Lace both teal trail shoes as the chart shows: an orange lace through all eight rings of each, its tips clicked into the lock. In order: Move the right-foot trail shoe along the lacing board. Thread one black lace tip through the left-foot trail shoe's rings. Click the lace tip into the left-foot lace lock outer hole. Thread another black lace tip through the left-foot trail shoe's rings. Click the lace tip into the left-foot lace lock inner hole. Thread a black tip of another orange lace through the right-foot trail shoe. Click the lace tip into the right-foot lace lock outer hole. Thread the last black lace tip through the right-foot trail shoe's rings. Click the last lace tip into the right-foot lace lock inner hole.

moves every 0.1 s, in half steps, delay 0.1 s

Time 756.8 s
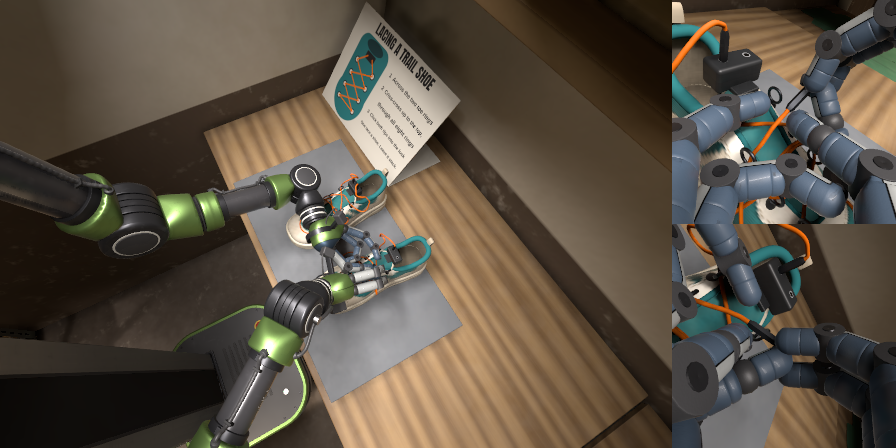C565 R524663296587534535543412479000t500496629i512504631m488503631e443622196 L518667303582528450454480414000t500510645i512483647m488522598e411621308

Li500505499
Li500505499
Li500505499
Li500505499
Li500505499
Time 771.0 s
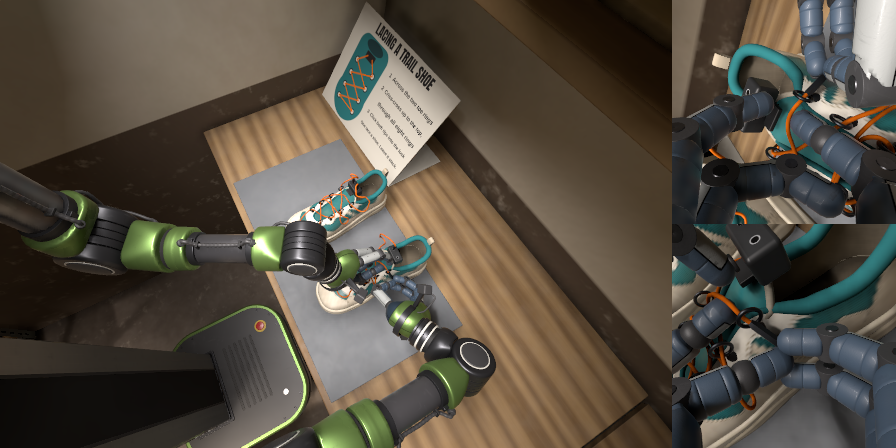C565 R532677296487559580596526496000t500497628i512505630m488504630e484612219 L524666302580553527463580452000t500515646i512485646m488522598e399622300

L484482494t500497499i500499500
L488486497t500495499i500498500
L492492497t500495499
hold
hold
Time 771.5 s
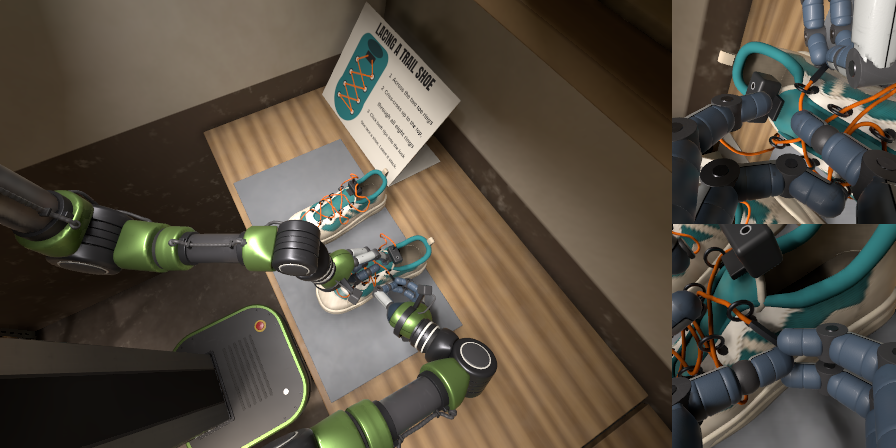C565 R533677295488561579597524496000t500497628i512505631m488504630e484613218 L522664302580553527463580452000t500513646i512483646m488522598e397622300

hold
R497498495492512497500 L501496502
R496498487485524496500 L504492503
R493498481479536497500 L506488504
R492496479479538499500 L506486504
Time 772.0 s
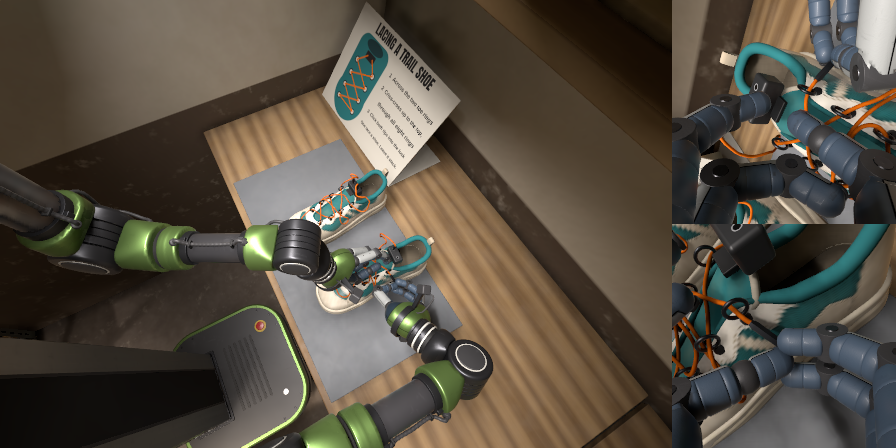C565 R533678294495565576597522487000t500497628i512505631m488504630e480615217 L523663302580553527463580452000t500511646i512483646m488522598e398622300

R493494481480536492500 L507488505
R498494481482530482500 L509488505
R500492482480524472500 L509490505
R501490479480522467500 L507488505
R501486479481520465500 L507488505
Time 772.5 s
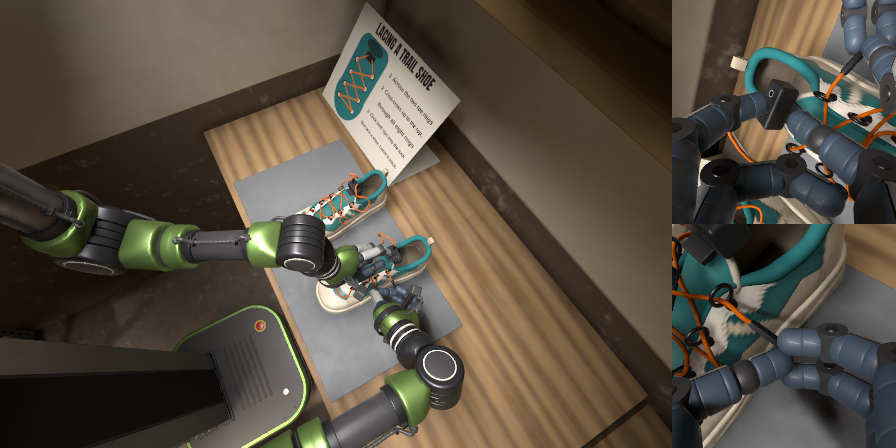C565 R534677289523575562592505460000t500497628i512505631m488504630e461621209 L525661303580553527463580452000t500511646i512483646m488522598e400622300

R499484480480518463500 L507488505
R500482482479516461500 L508486503494500501500
R499482485479514461500 L507484501486498502500
R499480485481512460500 L508482498475498503500
R501480484481512460500 L509480496464498504500
